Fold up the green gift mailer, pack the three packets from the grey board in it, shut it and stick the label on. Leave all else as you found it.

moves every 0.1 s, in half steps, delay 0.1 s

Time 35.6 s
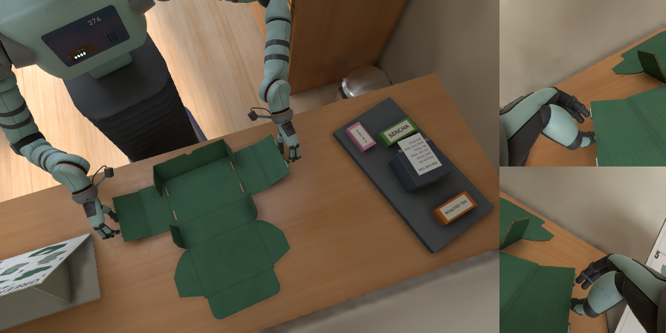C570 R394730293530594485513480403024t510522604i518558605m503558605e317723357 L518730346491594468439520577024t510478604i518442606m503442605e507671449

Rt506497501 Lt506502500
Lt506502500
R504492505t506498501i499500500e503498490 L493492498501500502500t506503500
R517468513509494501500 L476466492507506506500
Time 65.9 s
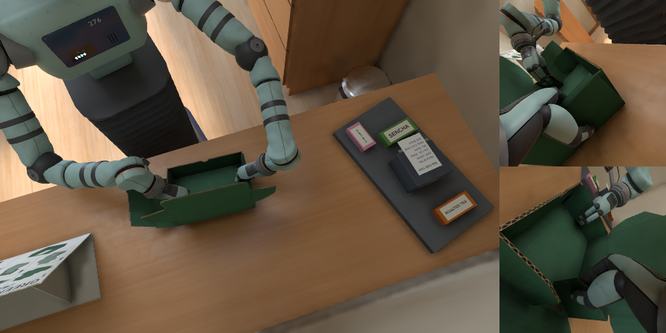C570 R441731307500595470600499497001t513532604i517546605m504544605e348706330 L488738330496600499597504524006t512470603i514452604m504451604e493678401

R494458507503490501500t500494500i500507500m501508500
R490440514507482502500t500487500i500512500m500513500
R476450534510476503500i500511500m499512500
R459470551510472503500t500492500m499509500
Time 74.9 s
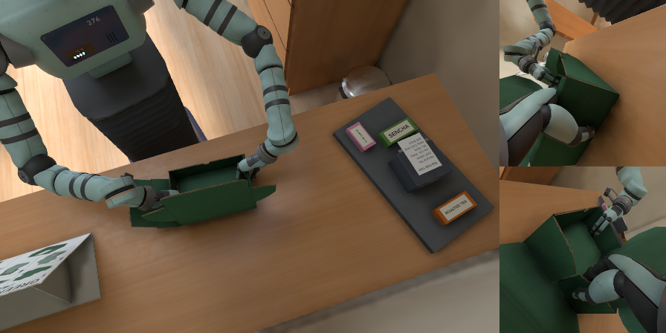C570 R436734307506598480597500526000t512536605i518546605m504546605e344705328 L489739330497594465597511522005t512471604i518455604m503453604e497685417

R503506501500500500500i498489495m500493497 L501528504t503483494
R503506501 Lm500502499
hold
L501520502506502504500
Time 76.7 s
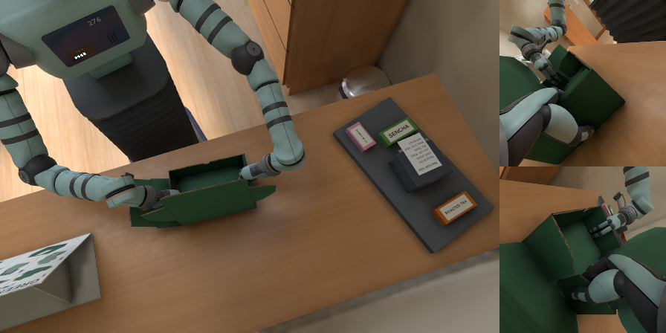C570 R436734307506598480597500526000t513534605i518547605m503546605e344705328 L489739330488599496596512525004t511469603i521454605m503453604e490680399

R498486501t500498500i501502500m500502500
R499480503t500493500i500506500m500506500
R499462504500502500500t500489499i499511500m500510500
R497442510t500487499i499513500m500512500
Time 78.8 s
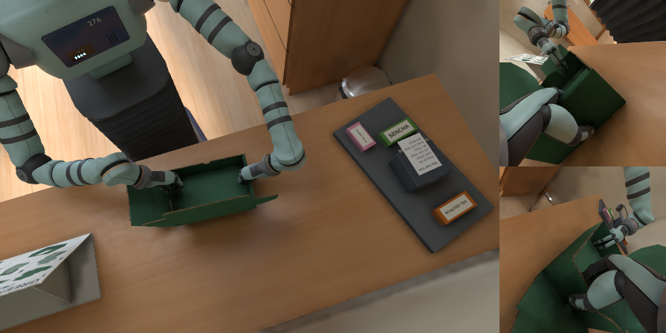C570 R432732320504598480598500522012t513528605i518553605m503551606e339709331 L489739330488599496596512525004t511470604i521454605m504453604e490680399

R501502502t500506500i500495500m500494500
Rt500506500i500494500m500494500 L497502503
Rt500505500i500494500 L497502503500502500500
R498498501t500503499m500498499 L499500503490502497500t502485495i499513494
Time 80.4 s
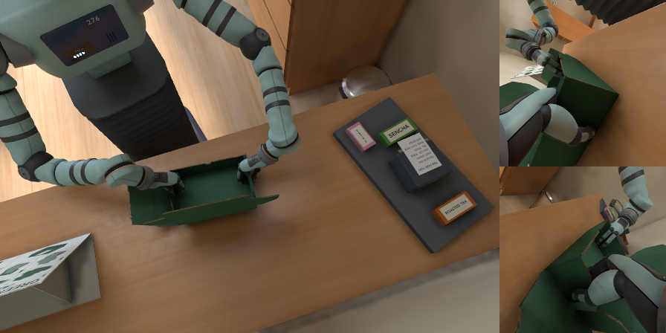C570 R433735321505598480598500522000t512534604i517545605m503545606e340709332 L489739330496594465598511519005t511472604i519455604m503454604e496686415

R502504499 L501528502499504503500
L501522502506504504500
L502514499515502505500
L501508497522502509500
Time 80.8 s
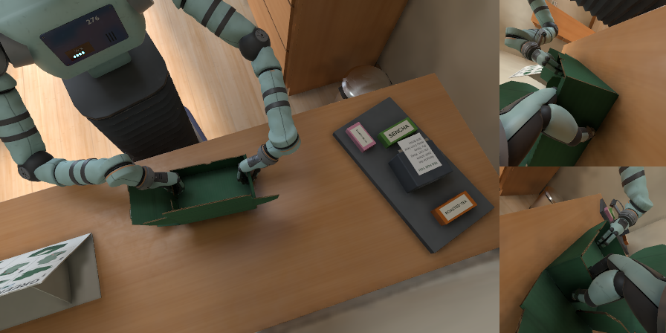C570 R433735321505598480598500522000t512535604i517545605m503545605e340709332 L489739330496595468598510519005t510471604i518455604m503454604e496685413

L501504496529502511500
L501502496533502509500
L499500496532502507500
L497500499521500505500
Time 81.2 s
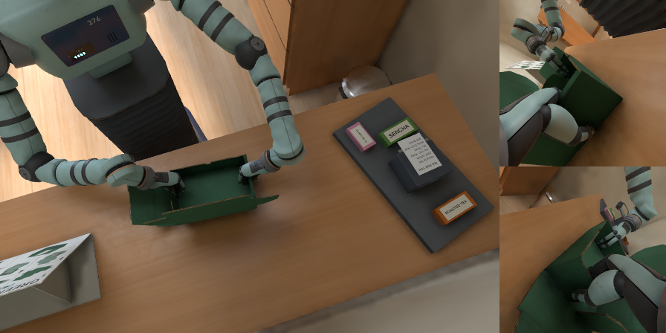C570 R434735321505598480598500522000t512534604i517544605m503545605e340709332 L490739330490599488597512521004t511470604i518454605m503453605e492681402

L496500501510500503500t503484494i498512495m500505498
hold
hold
R497500499t503515494i500492497m501494497 Lt504481492i500515493m501506497
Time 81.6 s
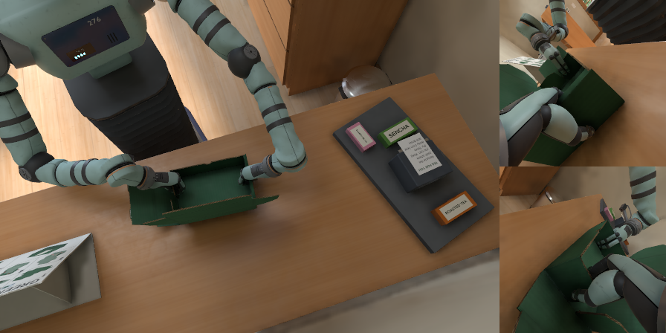C570 R434735321505598480598500522000t512534604i517544605m503545605e340709332 L490739330488599497597512522004t510470604i517453605m503453605e488679396

R497496499t501505498i500497499m500498499 Lt505476489i500518491m501508496
R497492499t500499500i500501500m500501500 Lt505475488
R498488501t499499500
R498484501t500499500i500502500m500502500 Li498519491
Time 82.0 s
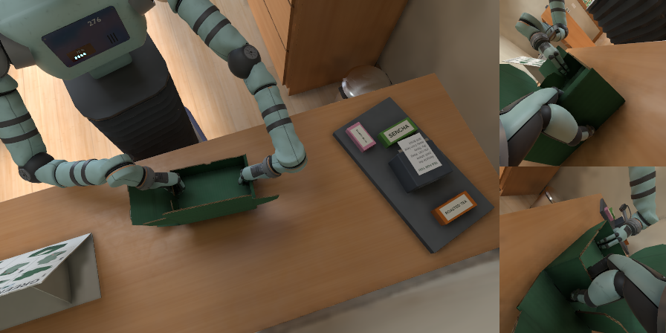C570 R433734320504598480598500522000t512533605i518545605m503545606e340709331 L490739330488599497597512522004t511469603i518454605m504453604e488679396

R498480501t500498500i500502500m500503500
R499458503t500495500i500506500m500506500e510490492
R500438500t500489500i500511500m500511500
R503440478500502500500t500488500i500512500m500512500
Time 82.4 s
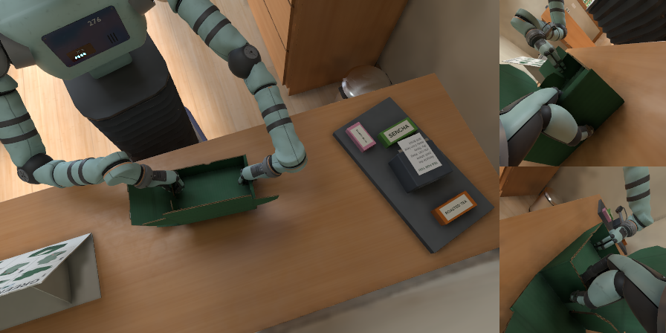C570 R433729320504598480598500522005t512530605i518548605m503549606e340708330 L490739330488599497597512522004t510469603i517454605m504453604e488679396

R506452451
R508478442
R508502446
R503506467t501499500
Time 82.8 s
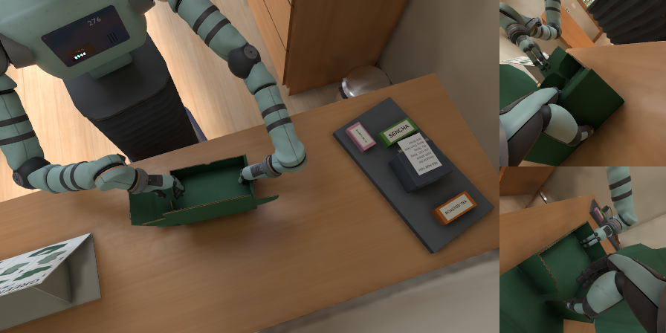C570 R435719312504598480598500521028t512519605i518560605m503560606e344701324 L490739330488599497597512522004t510469603i517454605m504453604e488679396

hold
hold
Lt504476489i499519490m500508496
R498502501t500504500i500498501m500496500 Lt504478490
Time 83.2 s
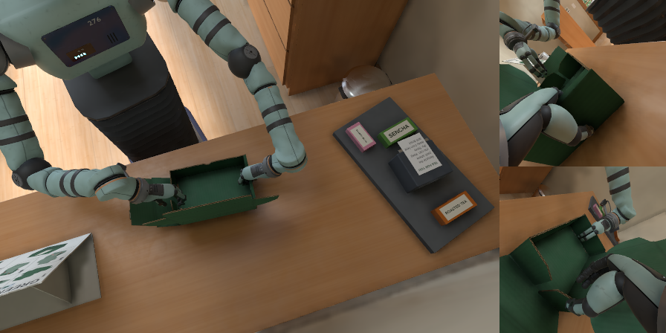C570 R435720308504598480598500521029t513519605i518560605m503561606e344700324 L490739330488599497597512522004t510469603i517454605m504453604e488679396

R500516500t500506499i500496500m500494499 Lt503480491i499517491m500507496
R499530498t500506500i500495500 Lt503481493i499515493m501506497
R497538499t500505500i500493500m500494500 Lt503482493
R498542501m500495500 Lt503483494m501505498
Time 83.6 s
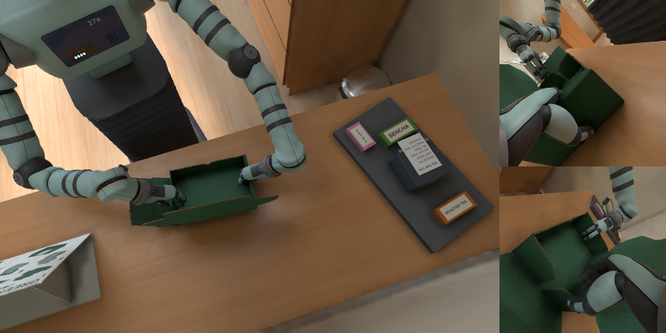C570 R435724307504598480598500521020t513523604i518557605m503556605e344702325 L490739330488599497597512522004t510470603i517454605m503453604e488679396

R498534501t500504500i500494500m500495500 Lt503484494
R499522503t500504500i500493500m500495500 Li501514493
R499512503t500505500i500493500m500495500 Li501514494
R500502500t500505500i500493500m500495500 Lt503485495
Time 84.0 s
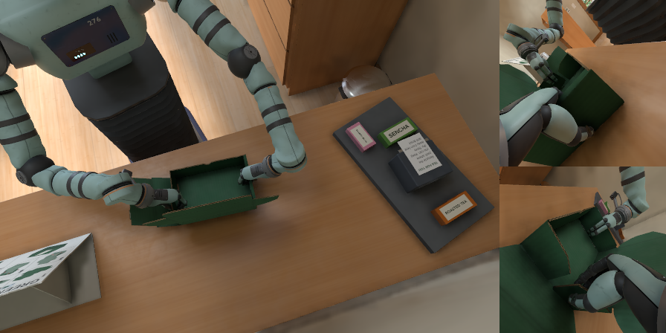C570 R435732307504598480598500521010t513527605i518550606m503550605e343705327 L490739330488599497597512522004t510470603i517454605m504453604e488679396

Rt500505500i500494499m500495500 Lt502485495i497512495
Rt500505500m500495500 L498500505498500501500
Rt500504498i500496498m500499499 L498498505489500498500
R501498502t501511495i499493497m501497497 L499496504479502495500i500514494
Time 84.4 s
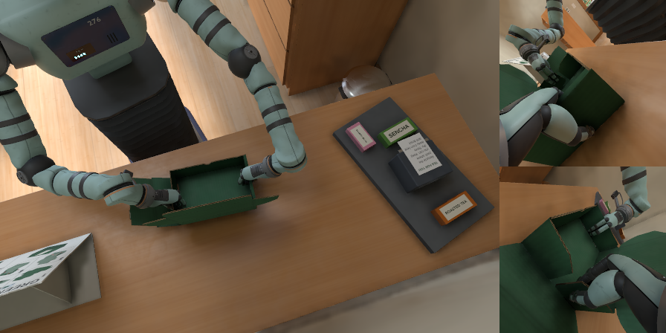C570 R435733307504598480598500521001t513531605i518543606m503545606e343705328 L490739330488599496597513522004t510470604i517454605m504453604e488679396

R504502505t502518492i499489495m501495496 L499494504475502494500
R505506509t502519492i499488495 L499494504475500494500
R503510509i499487495e507510512 L498498505473500495500i497512494
R499514509 L498504505473502497500
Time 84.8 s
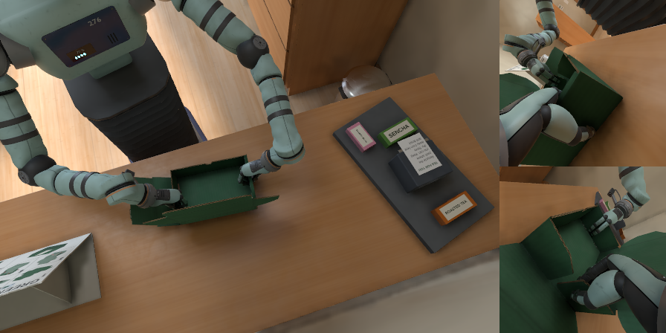C570 R436733308504598480598500521000t513533604i519543605m504544604e343705328 L490739329492598479597512519005t511471604i520455605m504453604e494683407

R498510505 L498508505480502497500
Rm500497499 L499512503489500498500
L501516502m500503498
L501522502496502501500t501483493
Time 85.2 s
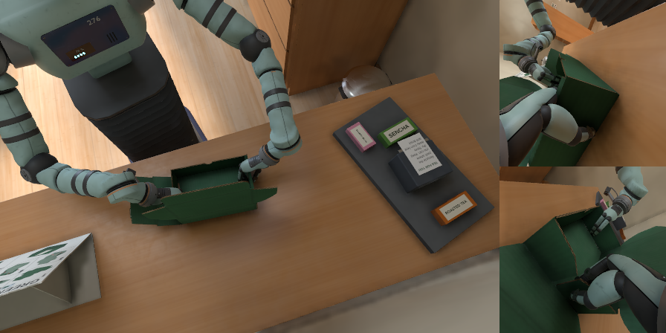C570 R436734309504598479598500521000t514532604i523541605m504543604e344706330 L490739330496594466598511517005t511472604i517455604m504454604e496686414

Ri494488494 L501528502t504481493i500510496
R500506500 L501532502
L501532502
Rt504518492 L501530502499502503500
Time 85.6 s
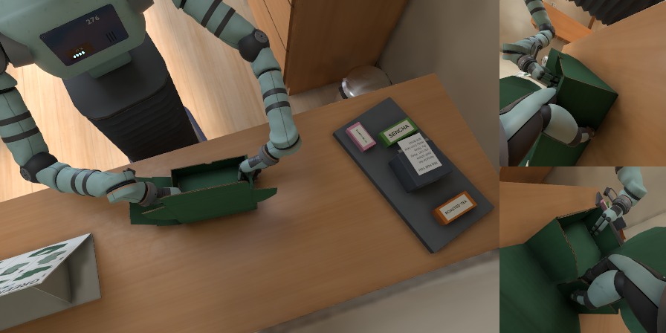C570 R436735309505598480598500521000t512532604i517542605m504544604e344706330 L490740330496594466598511518005t510472604i517456604m503454604e495686413

L503520501506502504500
L502512499515502505500
L501506497522502507500
L501502496527502509500
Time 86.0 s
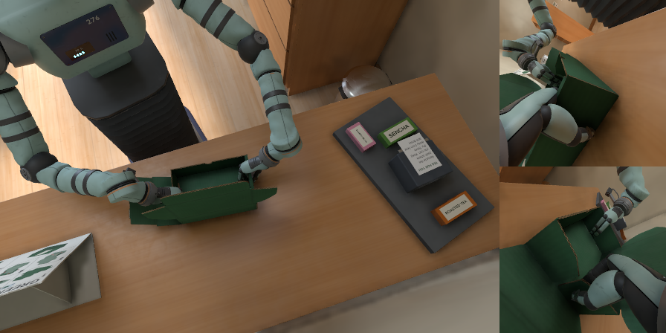C570 R436735309504598480598500521000t512533604i514543605m504544604e344707330 L490740330495596472598510519005t509471604i517455605m503454604e495685410

L501500496533502509500
L499498496533502509500
L497498499521500505500t504484494
L496500501509500501500
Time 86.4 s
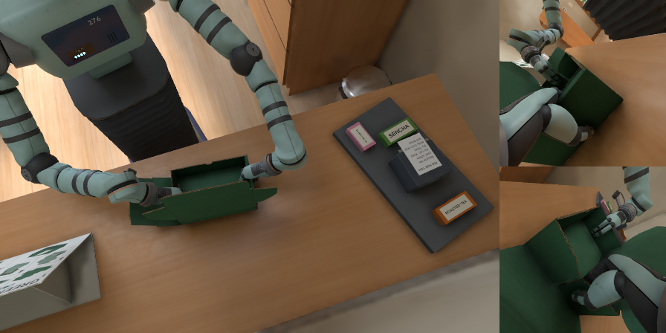C570 R437735309504598480598500521000t512533604i514543605m504544604e344707330 L490740329488599493597513520004t510470604i517454605m503453604e488680396

hold
hold
R498500501t503513495i502489496m500497499
R497496499t501505499i501497499m500499500
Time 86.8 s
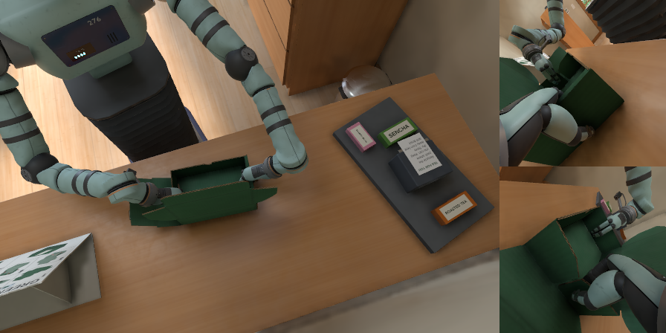C570 R437735309504598480598500521000t512533604i514543605m504544604e344707330 L490739329488599497597512521004t510470604i517453605m503453604e486679394

R497492499t500499500i499500500m500501500
R498488501t500499500i499501500
R499484503t500499500i499502500m500502500 Lt503485494i499513494
R499478503t500498499i499504500m500503499
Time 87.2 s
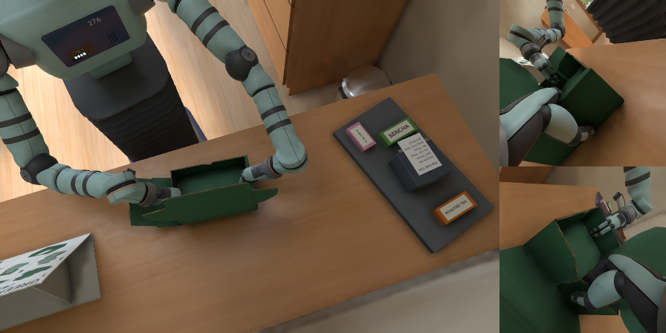C570 R436734309504598480598500521001t512531604i514544606m504545605e344706329 L490740329488599497597512521004t510470604i517453605m503453604e486679394

R495452504507500495500t501495500i499508500m500506500
R488424507514500491500t501488500i500513500m500508500
R463418509519500489500t501484501i501513500m500516501
R436426511522498490500t500481501i501517500m500519501
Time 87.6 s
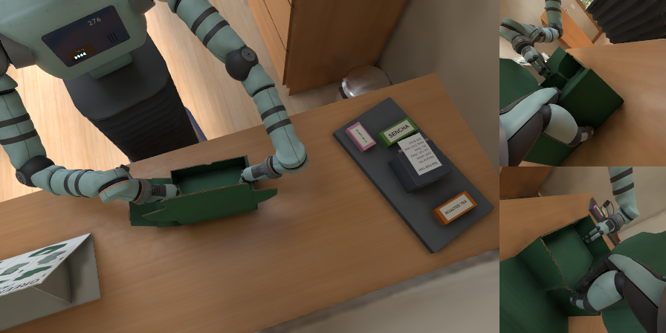C570 R435724310507599485598496521012t512526604i514551606m503551605e343703326 L490740329488599497597512521004t510470603i516454605m503453604e486679394

R417438511522498490500t500484500i502517500
R406450511519500489500t500490500i503513500m500512500e415498501
R399472503515500488500e408508517
R394492494510498488500e403512531
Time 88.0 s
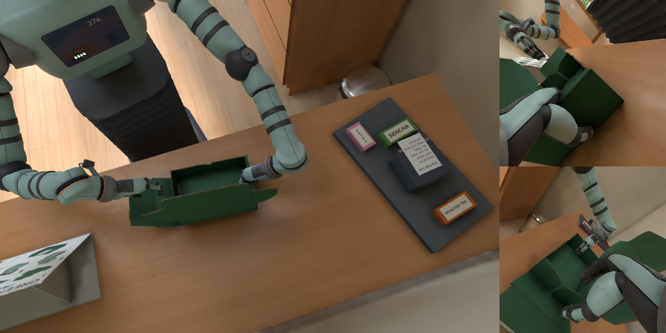C570 R419710312516599499597485520050t512507605i516570606m503569606e327701323 L490740329488599497597512521004t510470603i516454605m503453604e486679394

R395512487508498486500m500501500e406518547
R407532485505500485500e421526559
R443562491502500489500e458538560
R480578497502500493500e492542554 L498498505
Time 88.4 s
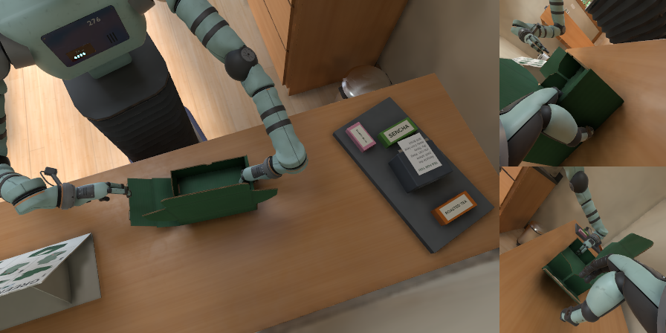C570 R398712310527596505594473519055t512505605i517573606m503573605e307705333 L490740329488599497597512521005t510470603i515454605m503453604e486679394

R497554499 Lt503485495
R501518502500500500500
Rm500501500
Ri500505499
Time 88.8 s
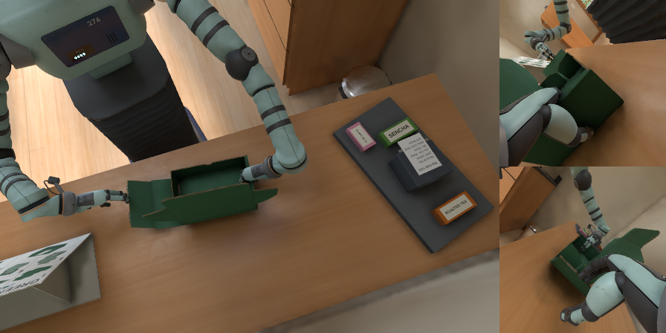C570 R395723309530595506593469519053t512505605i518569606m503572605e305711340 L490740329488599497597512521005t509470603i515454605m503453604e487679394

R499504503
R487520498i500506499m500502500
R480530497500500500500i501506500
R504510501
